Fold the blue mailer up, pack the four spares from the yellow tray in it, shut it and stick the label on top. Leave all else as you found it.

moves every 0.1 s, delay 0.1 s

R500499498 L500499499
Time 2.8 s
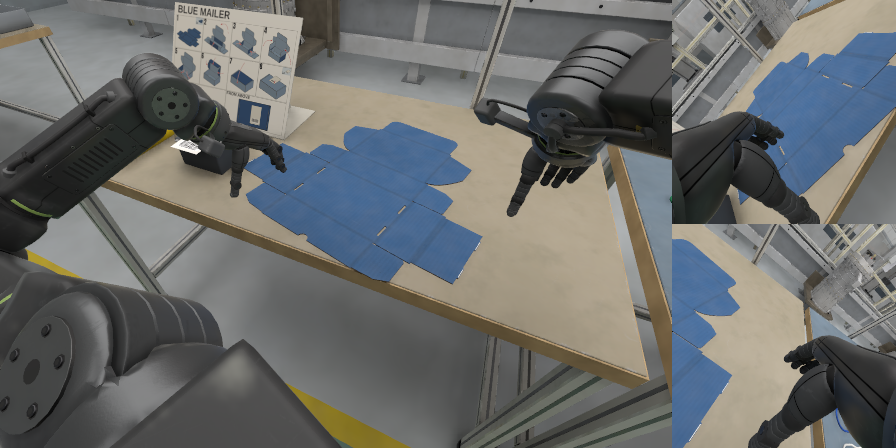C546 R571574335500600500569500572080t513490603i518589604m503590605r489590602l476588586e585518249 L469587359500600500431500427081t513510603i518411604m503410605r489410602l476412586e399571299 E544545

R499500498500500501500
R497501498500500504500
R492504497501501509500e503502499
R485506496501503517500e506503498
R478508494501505525500e509504496
R470506494501507534500e513507494 L500499498
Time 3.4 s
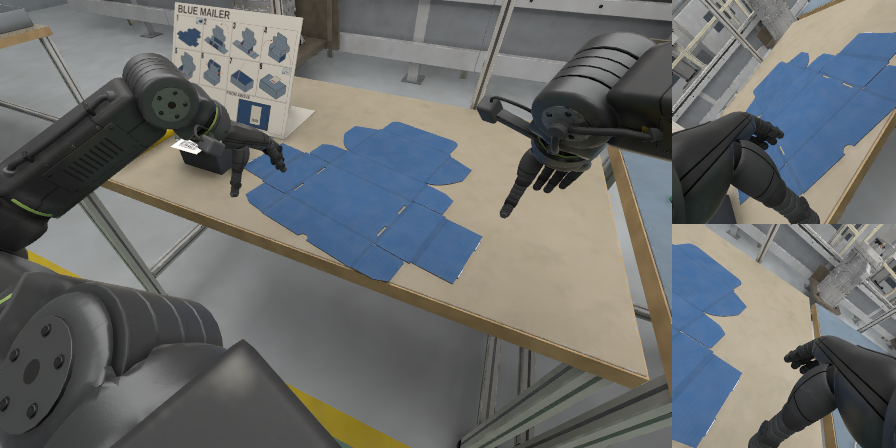C546 R567576335489599501570507571080t513490603i518589604m503590605r489590602l476588586e586519248 L469587359500600499431500427081t513510603i518411604m503410605r489410602l476412586e399571299 E544545

R463502493501510543500e516509492
R458494494502513551500e519510490
R455484496502517559500e522512487
R457471498501522565500e524514485
R464456502500527571500e526516483
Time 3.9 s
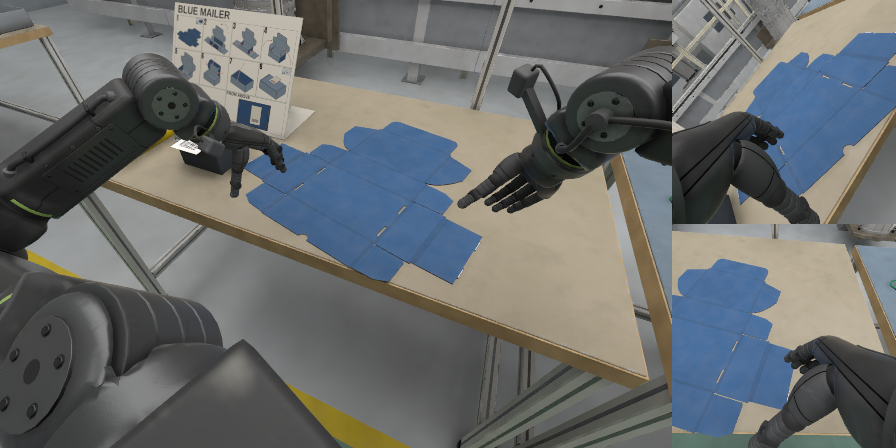C546 R551575333435576508563547561080t513490603i518589604m503590605r489590602l476588586e592521245 L469587358500600499431500427081t513510603i518411604m503410605r489410602l476412586e399571299 E544545

R477443507498532577500e528519481
R495432512496537581500e529520478
R519427516493541585500e529521476
R544428519489545587500e529524474
R570438518485548588500e529525471
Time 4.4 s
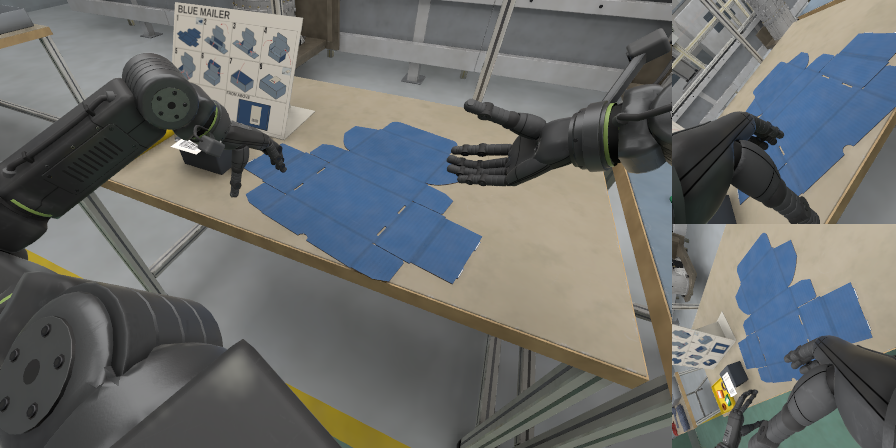C546 R544550339412490546510591540080t513490603i518589604m503590605r489590602l476588586e602527238 L469586359500600499431500427081t513510603i518411604m503410605r489410602l476412586e399571299 E544545

R592454515480549589500e527525470
R607477508476550589500
R614502499472549588500
R612528487468548587500e522527465
R602549475465545584500e519525466
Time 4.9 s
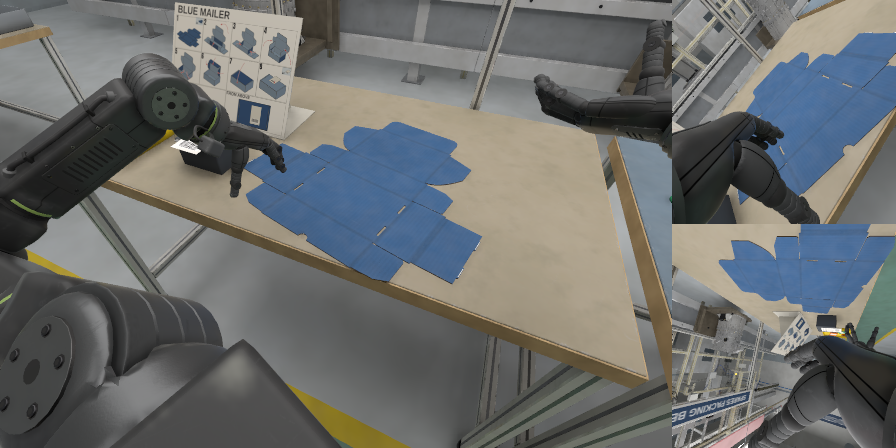C546 R582535345502454589433566535080t513490603i518589604m503590605r489590602l476588586e612536226 L469587359500600499431500427081t513510603i518411604m503410605r489410602l476412586e399571299 E544545

R586566463463542581500e517525465
R570575453461539577500e514522466
R561577443459539572500e511520469
R552572435458537566500e509518472
R540564429457533560500e507517474
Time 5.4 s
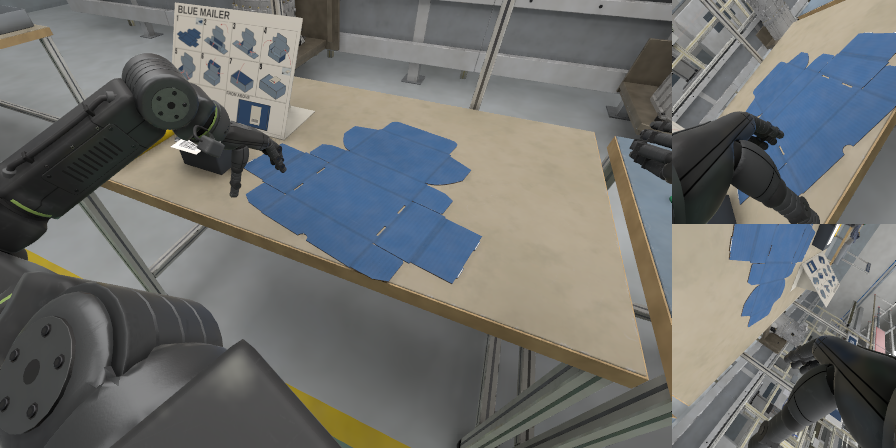C546 R616563330560537571422507562080t513490603i518589604m503590605r489590602l476588586e618545213 L469586359500600499431500427081t513510603i518411604m503410605r489410602l476412586e399571299 E544545

R524552427459527555500e506518476
R510540429462520550500e504514478
R499527435467514544500e503513481
R493517442472509538500e502511484
R490508451477505531500e501508487
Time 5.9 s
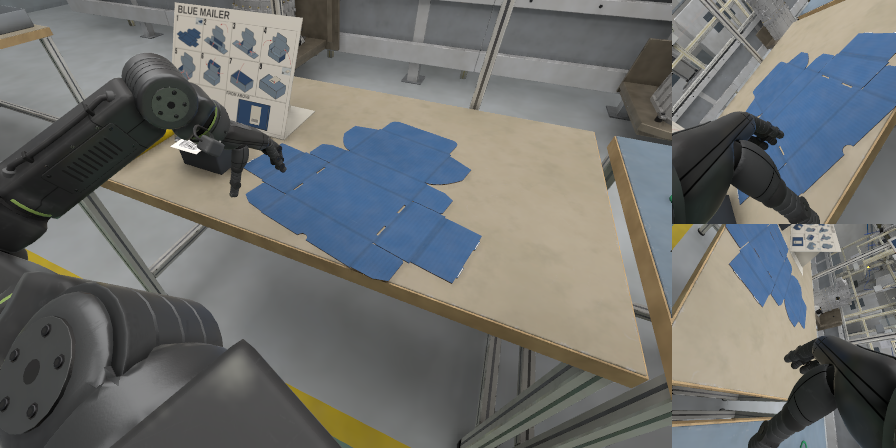C546 R622583303528594521445498583080t513490603i518589604m503590605r489590602l476588586e621551203 L469586359500600499431500427081t513510603i518411604m503410605r489410602l476412586e399571299 E544545

R490502462482503525500e500506492 Le500500500
R492500472488501518500
R495498483
R498499491496500505500
R499499496498500502500
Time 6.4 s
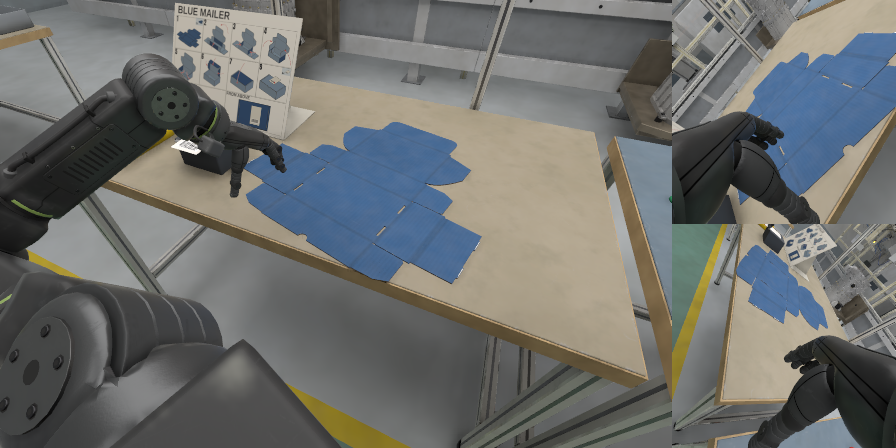C546 R618585290501600501448499585080t513490603i518589604m503590605r489590602l476588586e621554199 L469587359500600499431500427081t513510603i518411604m503410605r489410602l476412586e399571299 E544545

hold
hold
hold
hold
R500499498
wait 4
L501500499
L502502499499501498500
L505505500498502497500e503507503
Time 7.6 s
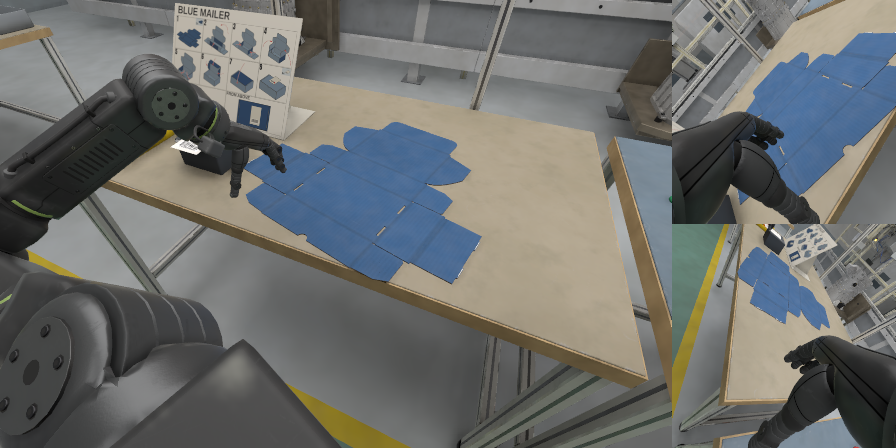C546 R618584289500600500448500585080t513490603i518589604m503590605r489590602l476588586e621554199 L469587359500600499431500427081t513510603i518411604m503410605r489410602l476412586e399571299 E544545

L507508500496504495500e505511505
L511511500495505494500e508517507
L514513500493507492500e510520509
L519515500493508491500e513522511
L524516500492510489500e516524513
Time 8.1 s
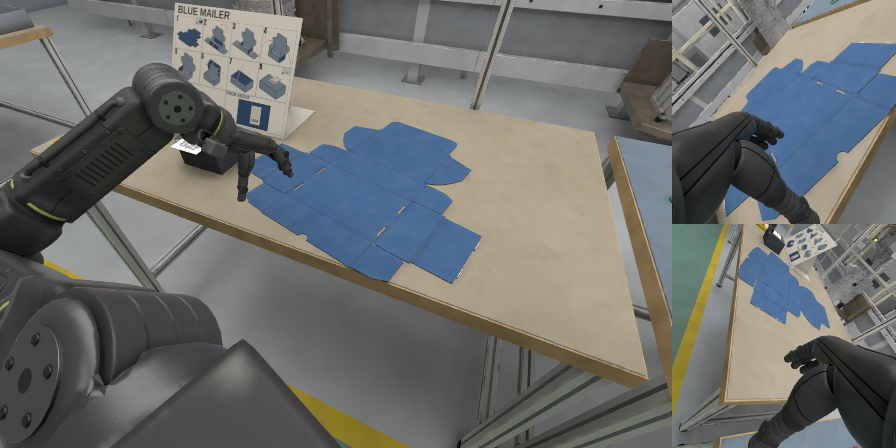C546 R618584289500600500448500585080t513490603i518589604m503590605r489590602l476588586e621554199 L472590359506600494428500431081t513510603i518411604m503410605r489410602l476412586e401575301 E544545

L531517500492512488500e519526516
L537516500491514487500e522526519
L543515498492516486500e527526522
L549513497492518486500e531525525
L554510496493520486500e535523528
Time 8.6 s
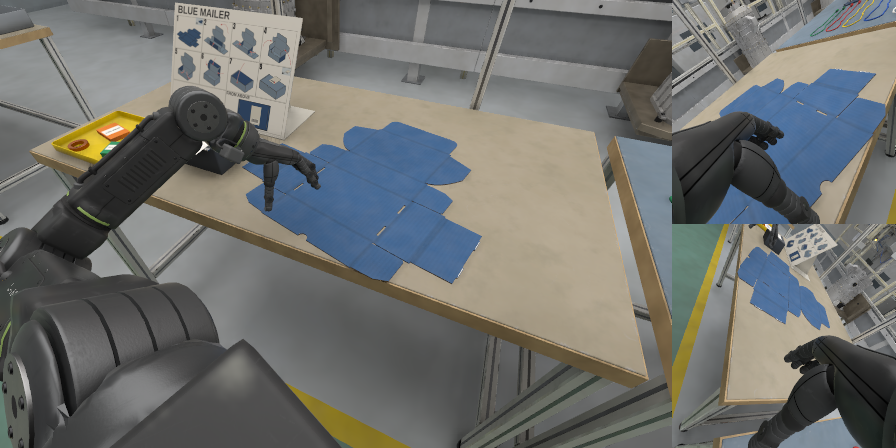C546 R618584289500600500448500585080t513490603i518589604m503590605r489590602l476588586e621554199 L484596359519596481418505443081t513510603i518411604m503410605r489410602l476412586e408585307 E544545

L559506494494521486500e539519531
L561503493496523488500e541514533
L562500492499525490500e543507535
L561497491503526492500e544500536
L559494491506526494500e544492536
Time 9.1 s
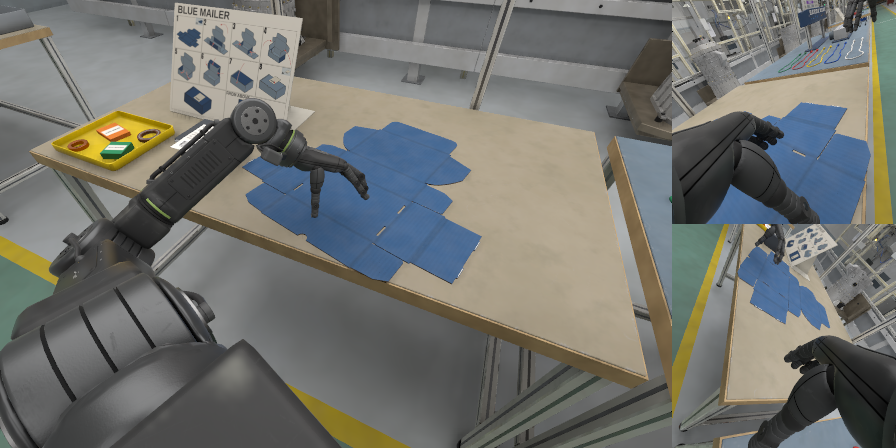C546 R618584289500600500448500585080t513490603i518589604m503590605r489590602l476588586e621554199 L507599357526591466406515468081t513510603i518411604m503410605r489410602l476412586e423591319 E544545

L555492492508526496500e542485535
L549491493509525497500e540479533
L543489496510523499500e538473531
L537488499512521500500e534469528
L531487502513519501500e530465525
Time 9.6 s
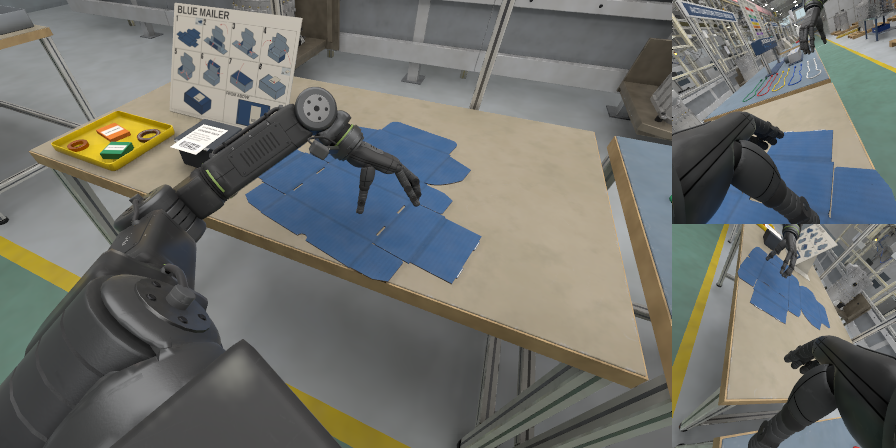C546 R618584289500600500448500585080t513490603i518589604m503590605r489590602l476588586e621554199 L527597354518592466402521503081t513510603i518411604m503410605r489410602l476412586e439586332 E544545

L524487506513517502500e527462522
L518486509513514503500e522461518
L512485513514512504500e520460515
L507485515514510504500e514461511
L503484517513508504500e511463508
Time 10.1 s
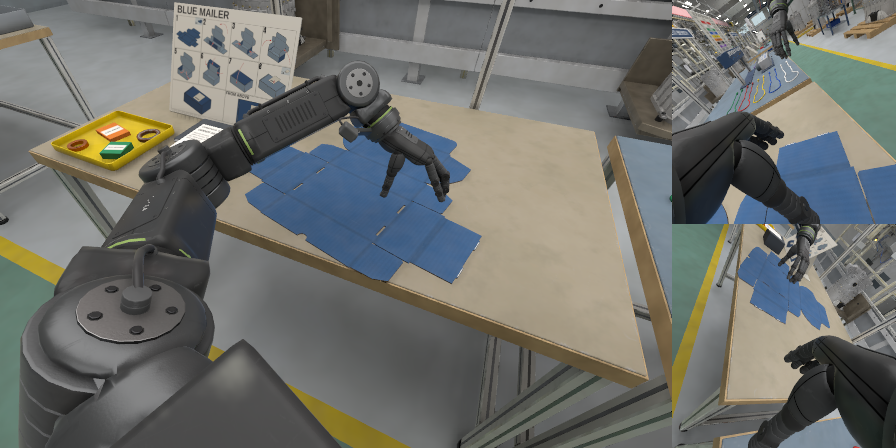C546 R618584289500600500448500585080t513490603i518589604m503590605r489590602l476588586e621554199 L536593357508597479405514529081t513510603i518411604m503410605r489410602l476412586e449572340 E544545

L499485518512506503500e508466506
L496485518510504503500e507468505
L495486517509503503500e505473503
L494487515508502503500e503478502
Re500499503 L494489513507502502500e503482501
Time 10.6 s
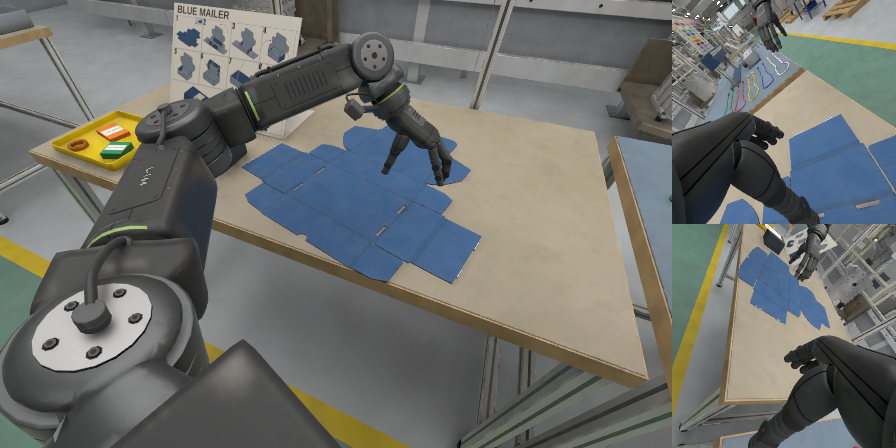C546 R618584289500600500448500585080t513490603i518589604m503590605r489590602l476588586e621554199 L537587364502600493408505538081t513510603i518411604m503410605r489410602l476412586e452559343 E544545

L495491509505501502500e503486500
L496494506504501501500e503491501
Le503495501
hold
hold
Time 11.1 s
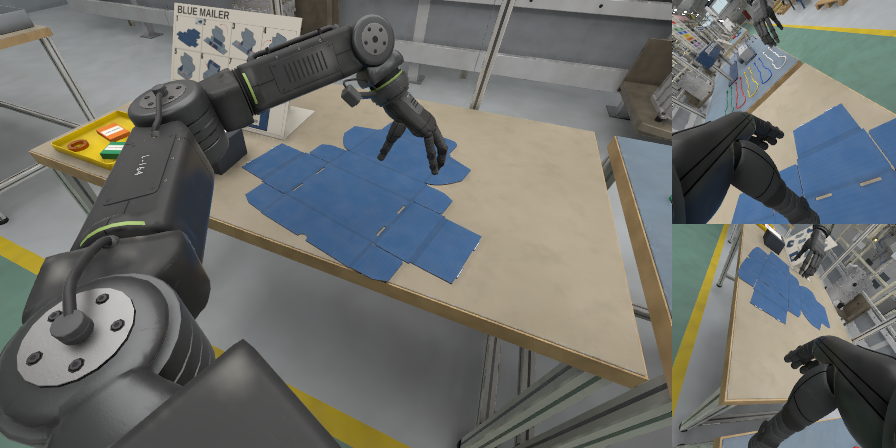C546 R618584289500600500448500585080t513490603i518589604m503590605r489590602l476588586e621554199 L535585368500600500408500540081t513510603i518411604m503410605r489410602l476412586e452554343 E544545

L499499499500500500500
hold
hold
hold
hold
L499499498
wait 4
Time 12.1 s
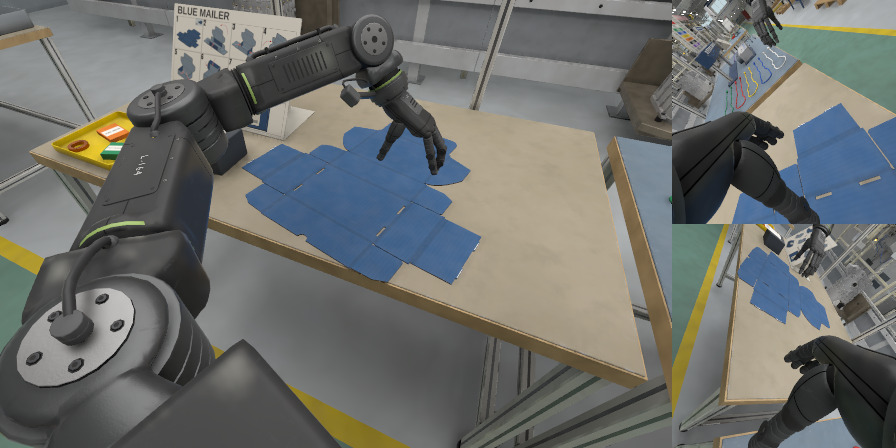C546 R618585289500600500448500585080t513490603i518589604m503590605r489590602l476588586e621554199 L535585368500600500408500540081t513510603i518411604m503410605r489410602l476412586e452554343 E544545

B500505501
B500515503
R498499500 B500527505
B501538506
B501548508
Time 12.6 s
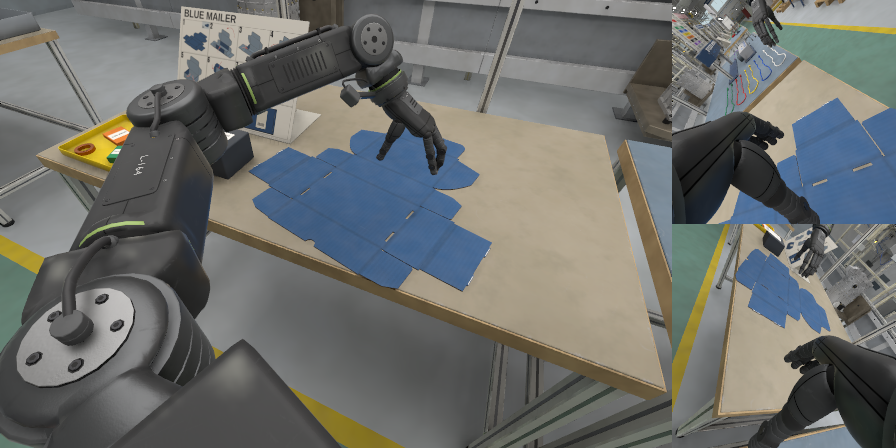C546 R618585289500600500448500585080t513490603i518589604m503590605r489590602l476588586e621554198 L534584369500600500408500540081t513510603i518411604m503410605r489410602l476412586e452554343 E544545

B501556510
B500562511
L499499499 B501566511
B501568512
B501568512
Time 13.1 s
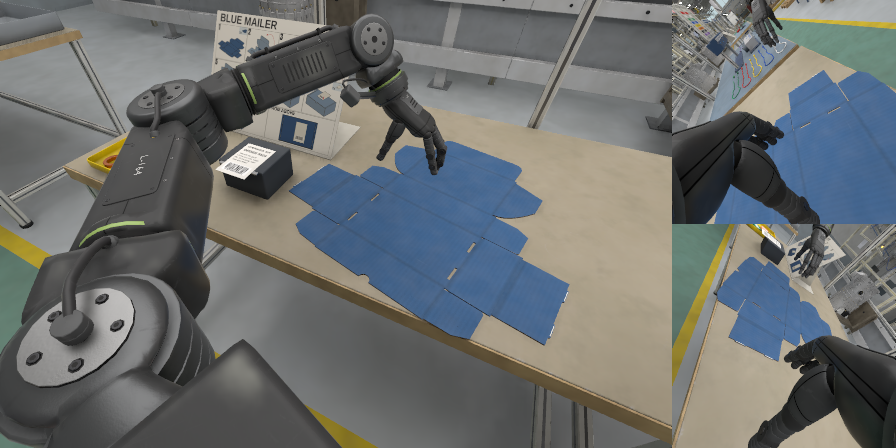C546 R618585289500600500448500585080t513490603i518589604m503590605r489590602l476588586e623554196 L535585368500600500408500540081t513510603i518411604m503410605r489410602l476412586e454554341 E544545

B500566512
B500561510
B500553509
B501544508
B501534506
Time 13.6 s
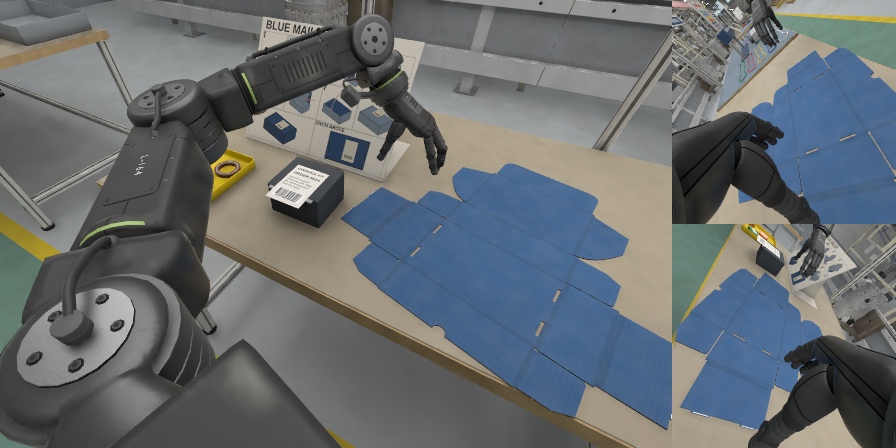C546 R618584289500600500448500585080t513490603i518589604m503590605r489590602l476588586e623554196 L535585368500600500408500540081t513510603i518411604m503410605r489410602l476412586e455554341 E544545

B501523504
B500511502
hold
hold
hold
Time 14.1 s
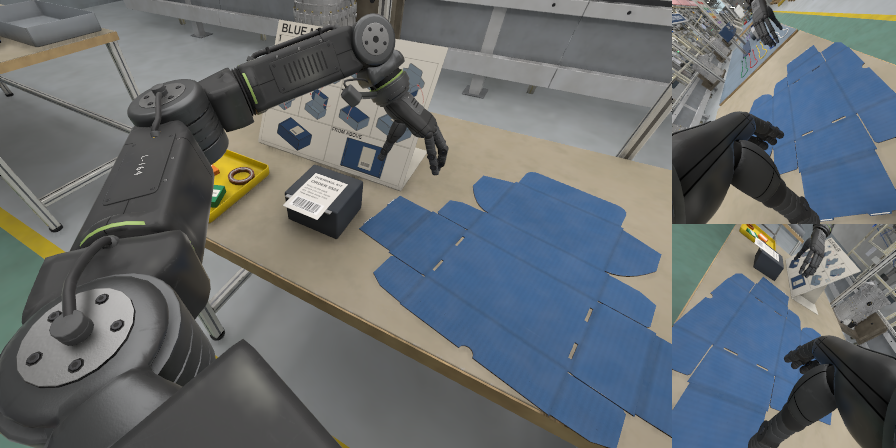C546 R618585289500600500448500585080t513490603i518589604m503590605r489590602l476588586e621554198 L535585368500600500408500540081t513510603i518411604m503410605r489410602l476412586e452554343 E544545

hold
hold
hold
hold
hold
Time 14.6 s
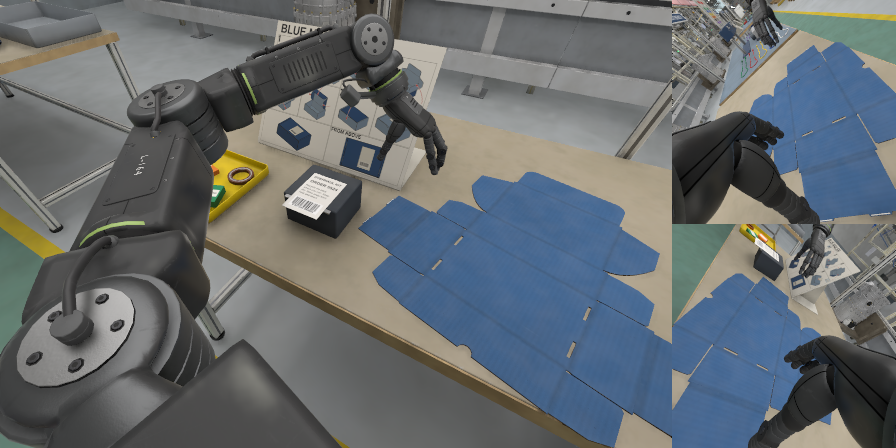C546 R618585289500600500448500585080t513490603i518589604m503590605r489590602l476588586e621554198 L535585368500600500408500540081t513510603i518411604m503410605r489410602l476412586e452554343 E544545

E486500
E459499
E424499
E394498
E377498
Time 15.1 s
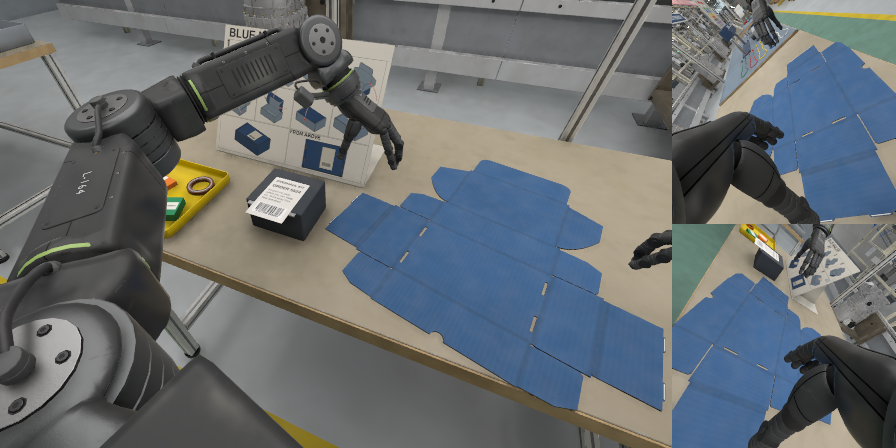C546 R605585309500600500433500575080t513490603i518589604m503590605r489590602l476588586e624554220 L509585372500600500403500523081t513510603i518411604m503410605r489410602l476412586e432554332 E533545

E376498
E394498
E428499
hold
hold
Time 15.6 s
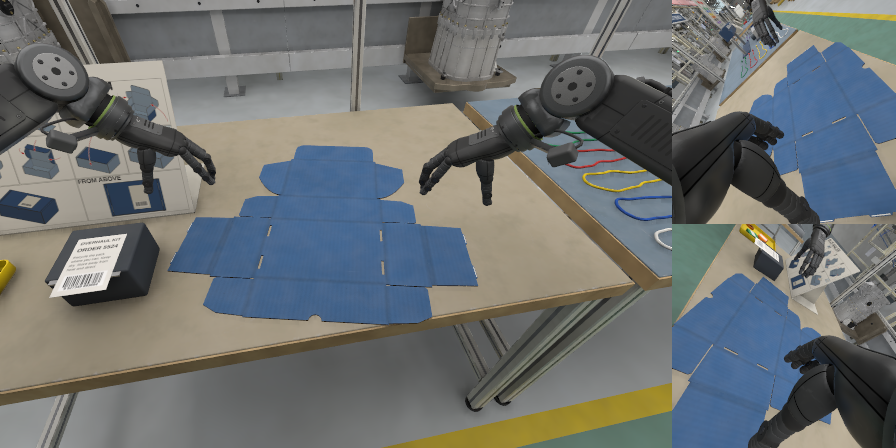C545 R549585350500600500404500529080t513490603i518589604m503590605r489590602l476588586e611554284 L434585354500600500405500469081t513510603i518411604m503410605r489410602l476412586e389554280 E502545

hold
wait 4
Lm500502500
Li498500500m500517498r500511501l500503502
Li496500500m500540486r500539494l501520506
Li496500500m501547466r501551474l505547495
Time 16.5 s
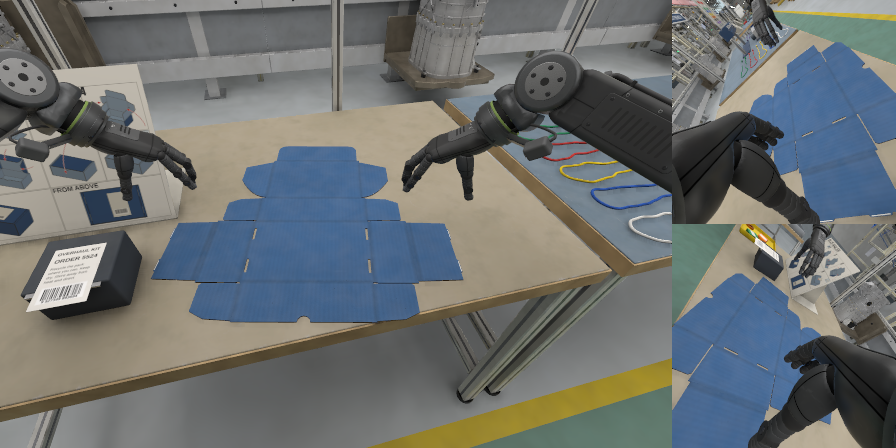C545 R545585352500600500403500526080t513490603i518589604m503590605r489590602l476588586e609554288 L430585352500600500406500466081t513510603i517411604m503416605r489412603l476413586e387554276 E500545

Li497500500m502533462r502540458l506551471
Lm502513472r502518461l504532461
Lm501503488r500504479l501508470
Lr501501493l500500489
Lr500500498
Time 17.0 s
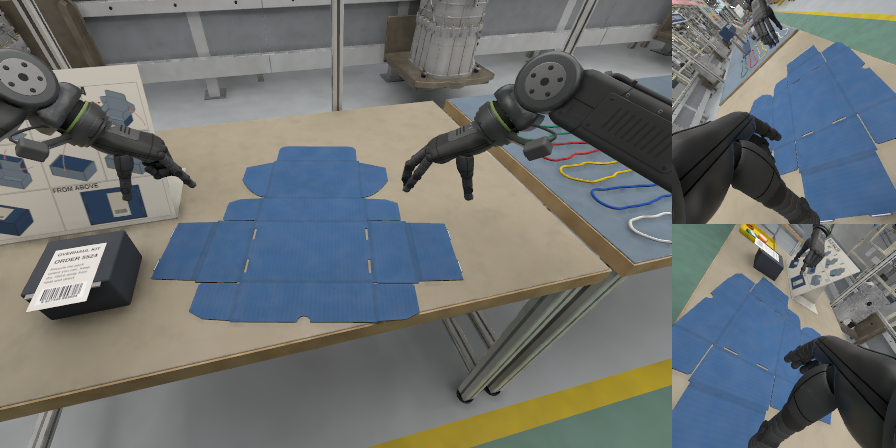C545 R545585352500600500403500526080t513490603i518589604m503590605r489590602l476588586e609554288 L430585352500600500406500466061t513511603i513411604m505463563r491466558l482468555e387554276 E500545

Rt508504502i500503499m500501500 Ll501500498
Rt533525500i502513494m500509498r500504499l500501500 Lr500500499l500499498
Rt549551488i503521488m500518495r498514494l498504498
Rt540571470i504524483m500529488r497519490l494508494
Rt505574460i503519483m500525488r497521487l491514488
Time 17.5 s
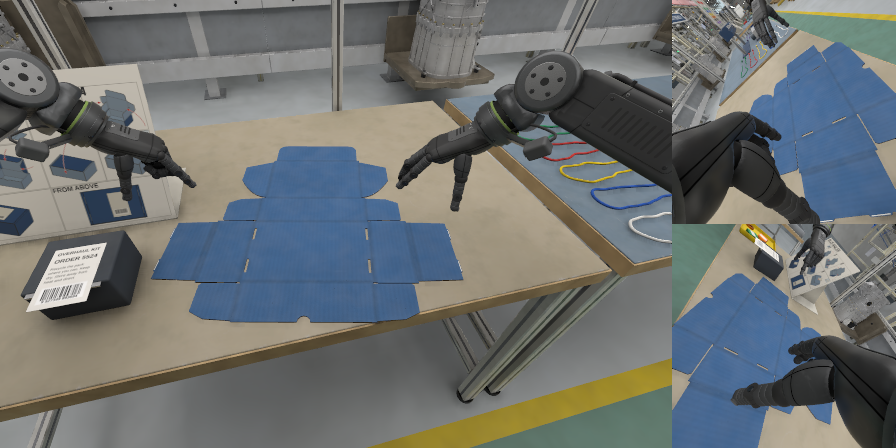C545 R545585352500600500403500526069t556523599i520605596m503603602r488599599l475589585e609554288 L430585352500600500406500466061t513511603i513411604m505464563r492466556l482467550e387554276 E500545

Rt485551470i502513487m500516490l492513488
Ri501505494m500509492r498512490
Rm500505494r499507493
Rt495503499m500504495l499501498 L501500499t500499500i500501500
R499506500500499499500 L510510511505501498500t500494501i500506501
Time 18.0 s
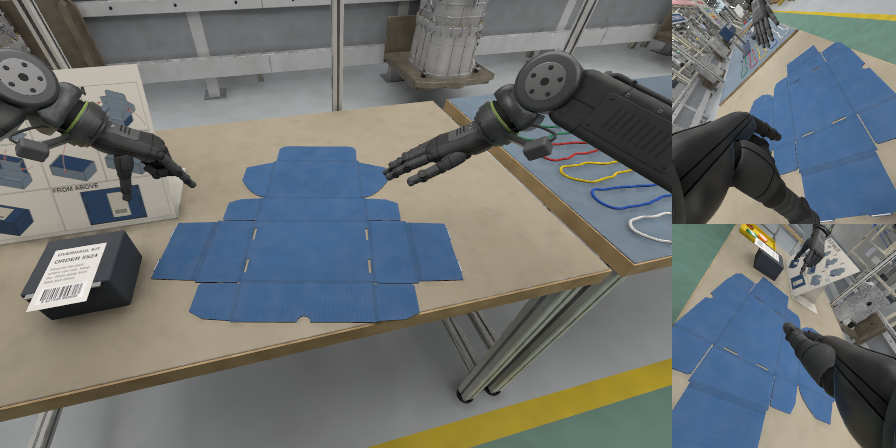C545 R545585352500600500403500526025t549586563i522620582m503627587r485621584l467603573e609554288 L430585352500600500406500466061t513511603i513411604m505464563r492466556l482467550e387554276 E500545

R496514501500498498500t498501500r500499500 L523525528513502495500t500491499i500511497
R494522503499496496500r500499500l500500499 L534539544519503493500t500488494i500515489
R493526504499495496500r500503496 L540547552523503492500t500487488i500513487
R493528505499495495500t501500499l500500499 L536550547521503493500t500489488i500506492
R493528504500496496500 L529551535517502495500t500496493i500503496
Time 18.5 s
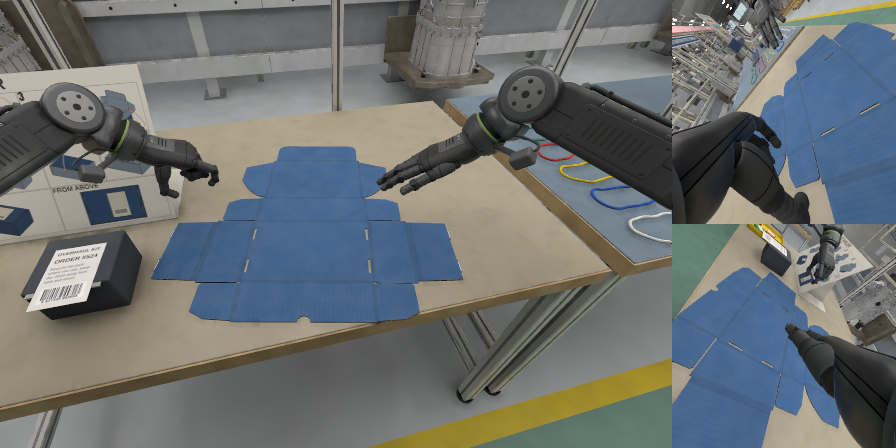C545 R543591353504600499403504522025t547587563i522620582m503629585r486618587l467600575e607556290 L440596365507598517405512470034t513494596i513430593m505464563r492466556l482467550e391559281 E500545

R493527503500496496500t500500499l500503497 L519550521511501496500t500497497i500499500e515526511
R493526503500496496500t499500500 L511547510507500498500t500493500i501507497m500500498r500500499l501500499
R493526503499495496500 L508543504t500498499i500501499m500500499r500499500l501500500
R493526504499496496500l499502498 L508538501t500494500i501508498m500500499r500500499l500500499
R495525503500496496500l499502498 L512528499t500502499i500497501m500500501r500500501l500500501
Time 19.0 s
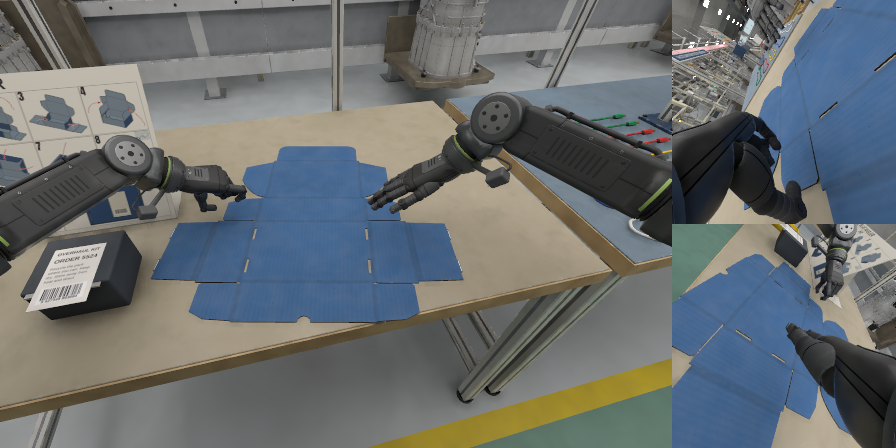C545 R541602354509600498402509516024t546587562i522620582m503629585r486619585l467603573e603560293 L446614373512595529406520474025t513487591i513435591m505464561r492466555l482467550e396569286 E500545

R496522502 L516516499l500500501
R497519501500498498500l500502498e493505504 L522506499l500500501
R498518500l500500499 L528503498
R499517501500499499500 L532503499i499500500l500500499
R499516501500499499500 L534502499t502501500
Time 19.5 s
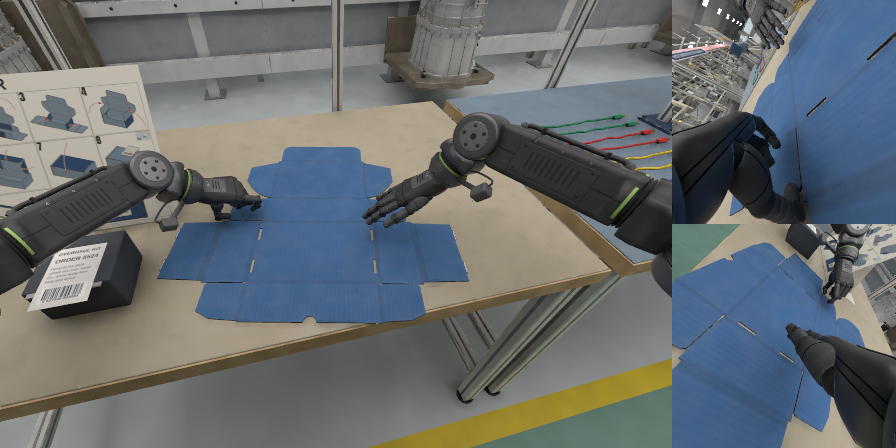C545 R539610356513599498402513513024t546587562i522620582m503629585r486619585l466604571e599563296 L453619373511595530406519474028t511488590i513432591m505464562r492466556l482467551e399573288 E500545

R499515501l500501499 L532502499
R499514500 L528502499t503501501
R499513499r500499500 L517499499
R500513499r499502497l500501498 L504495499t503502501
R501514499 L496489503
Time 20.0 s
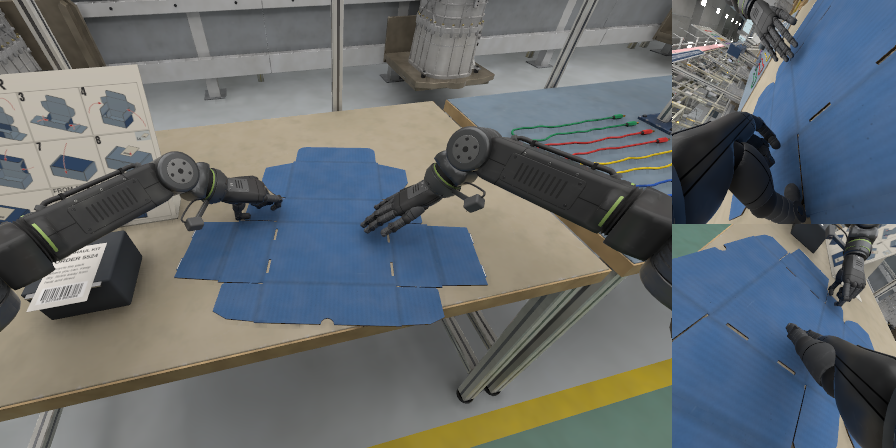C545 R539616356513599498402514512024t546587562i522620582m503629585r486618587l467604571e598565296 L463619373511595530405519474028t512489591i513433591m505464562r492466556l482467550e402572291 E500545

R503515499 L492482509
R503516499l500501499 L493481510t501500500
R502518498m501500501r500503496 L495486507t499499499
R501520499m501499502 Le503495504
R499522499m501497504r500501498l499501498
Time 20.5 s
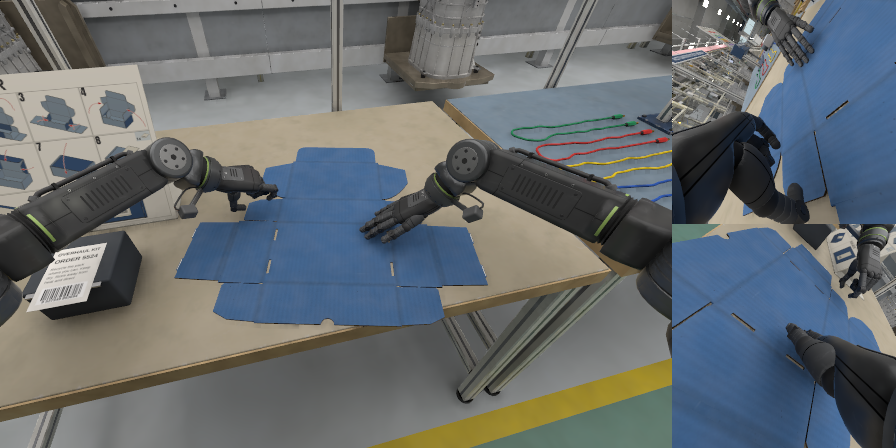C545 R539621356511599499401511513027t546587562i523621581m503633581r485622582l467604571e598568296 L461614376511595530406520474029t514490591i513433591m505464562r492466556l482467550e403571292 E500545

R498521499r500500499
R497519499r500499500
Rm501494508r500497503l500501499
Ri499497504m500493509r500496503l500501499
Ri499496505r500496503
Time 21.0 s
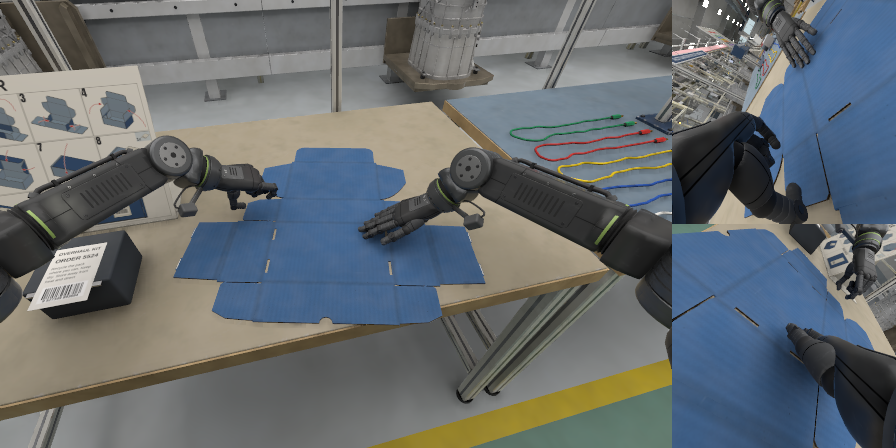C545 R539623357505600501401505513029t546587562i523623578m504634579r486624580l466603572e599571295 L460614377511595530406519474029t513489590i513433591m505464562r492466556l482467550e403570293 E500545

Rm500492510r500496503l500501499
Rm500491510r499496503
Ri499495506m500491510r499496502
Ri499495506m500490511
Ri499494507m500489511r499498500 L498501503
Rm500487514r499496502 L497502503
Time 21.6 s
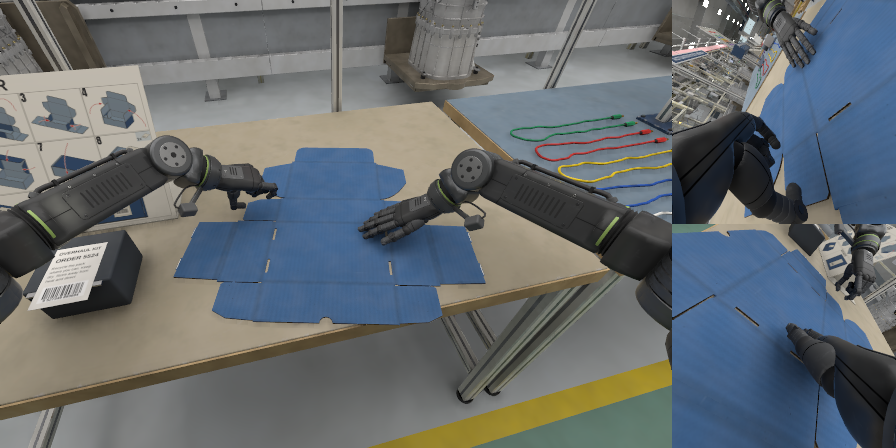C545 R539623357504600501401504513029t546587562i523623578m504634578r485624579l466604570e599571295 L460614377511595530406519474029t513489590i513433591m505464562r492466556l482467550e403570293 E500545

Rm500486515r499498502
Ri499493508m500484516
Ri499492508m500483517r499498503
Ri499492509m500482518r499498504
Ri499491509m500484517
Ri499492508m500483518r500498504
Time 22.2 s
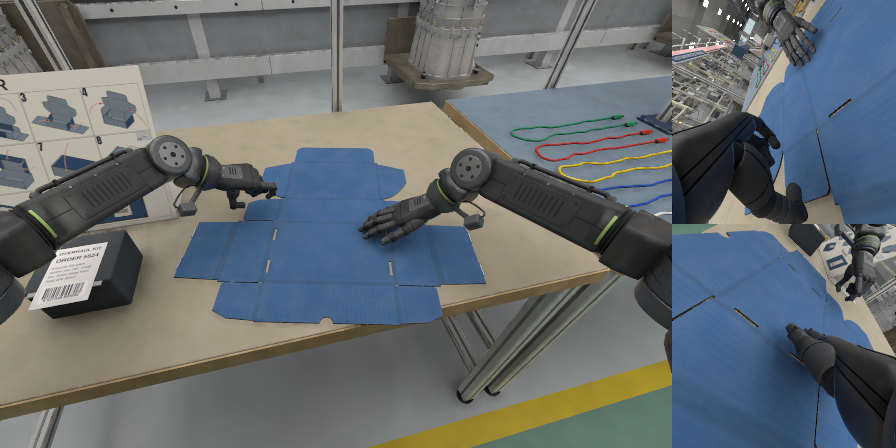C545 R539623357505600501401504513027t546587562i523622579m503633579r485623579l466604570e599571295 L460614377511595530406520474029t513489590i513433591m505464562r492466556l482467550e404570293 E500545

Ri499492509 L497503501
Ri499492509m501480519 L494509501500501500500
Rm501480519 L490514501499502500500
Ri499491509m501480520 L488518501
Ri499491509m501479520r500497503 L491517501499502500500
Ri499491509r500497503 L498512501
